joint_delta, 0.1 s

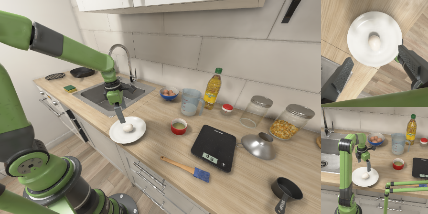R joints 4 8 116 -20 62 25, 326 -34 1044, 6 -6 -100, -69 -73 0, 104. Camera 72 -431 1401, 66 45 -60, 56 -83 0

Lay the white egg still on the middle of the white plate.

done
